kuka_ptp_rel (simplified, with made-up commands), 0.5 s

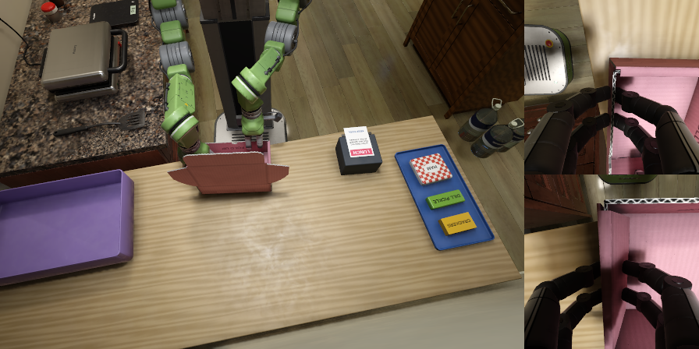R joints -10 -1 66 42 128 137 48, 541 -117 41, 0 -1 -100, -1 100 -1, 15, tips 19 -13 144, 18 18 145, -18 18 145, -18 -14 144. L joints -21 -26 80 59 127 136 -31, 464 63 57, 11 -1 -99, 99 0 11, 0, tips 18 6 145, 18 -6 146, -18 -7 145, -18 5 146. Torso joints 716. Base. Camera 987 108 897, -43 -3 -90, 3 100 -4

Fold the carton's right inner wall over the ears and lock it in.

R: PTP_REL {A1 5.54, A2 -0.65, A3 -1.82, A4 3.36, A5 10.74, A6 -0.27, A7 -2.10}
R: GRIP(0.6)
R: SET_thumb({thumb_x 0.1, thumb_y 3.5, thumb_z -2.3})
R: SET_index({index_x 0.0, index_y -6.2, index_z -4.4})
R: SET_middle({middle_x 0.0, middle_y -6.8, middle_z -4.4})
R: SET_ring({ring_x 0.0, ring_y 4.2, ring_z -2.8})
L: PTP_REL {A1 0.05, A2 0.00, A3 0.01, A4 0.00, A5 0.03, A6 0.00, A7 -0.04}
